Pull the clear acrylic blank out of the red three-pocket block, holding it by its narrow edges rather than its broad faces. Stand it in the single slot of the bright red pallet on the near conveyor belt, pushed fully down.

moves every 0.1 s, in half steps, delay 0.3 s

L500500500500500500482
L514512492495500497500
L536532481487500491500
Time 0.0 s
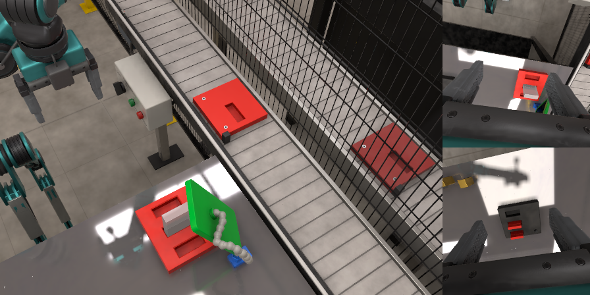C555 R400670296500600500584500555094e330632285 L439652373500600500584500555094e446616444

L553550474480500487500
L560556470474500483500
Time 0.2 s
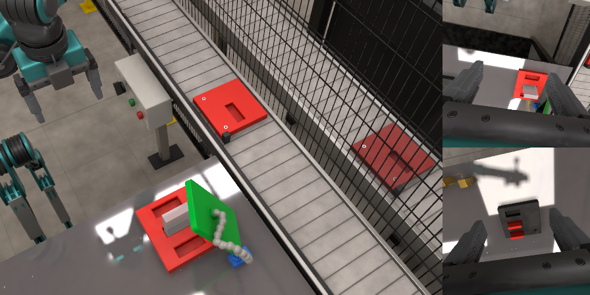C555 R400670296500600500584500555094e330632285 L439653373500600500584500555092e446616444

L562556469471500479500
L560552470469500480500
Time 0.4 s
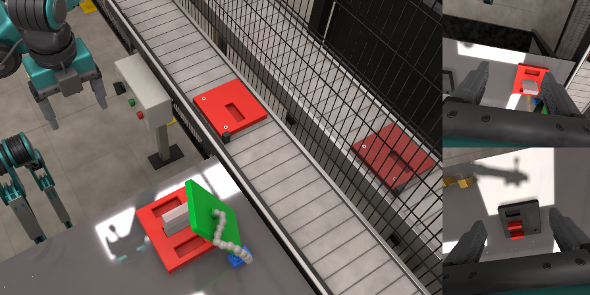C555 R400670296500600500584500555094e330632285 L444657371504600494584500555076e448619445

L556552471469500480500
L554552472471500479500
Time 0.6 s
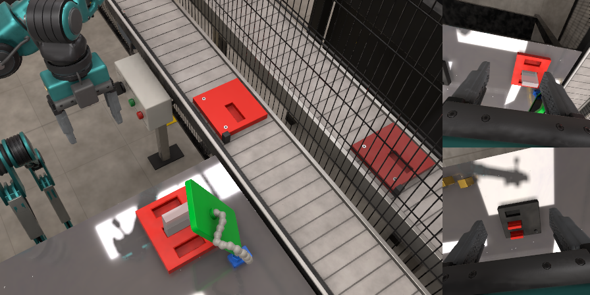C555 R400670296500600500584500555094e330632285 L453665366513597481584500555076e453630448

L554552472471500479500e519672480
L554552472469500480500e497676482
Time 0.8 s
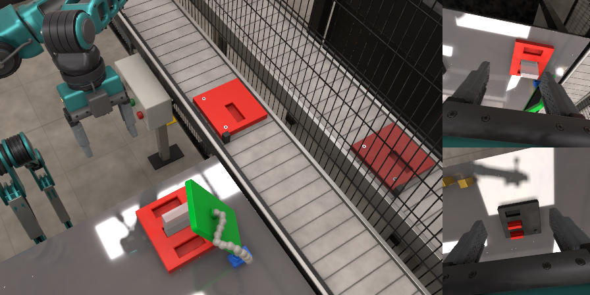C555 R400670296500600500584500555094e329632285 L457669364518594472584500555076e455636449

L557558475470500482500
L560562478472498481500
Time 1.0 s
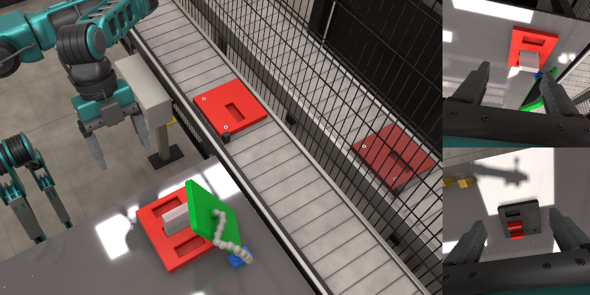C555 R400670296500600500584500555094e329632285 L463675361525589462584500554076e458651449

L555560482478498483500
L544552487486498489500
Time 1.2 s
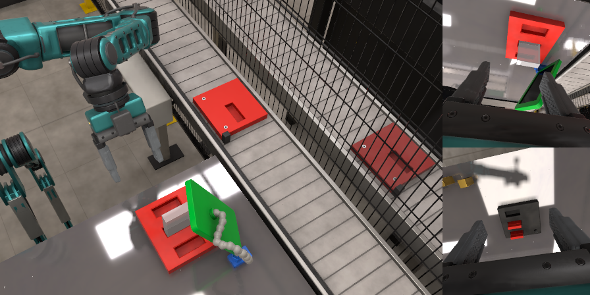C555 R400670296500600500584500555094e329632285 L469681358530582452584501554076e458671446

L529534492494500493500
L512514497497500497500
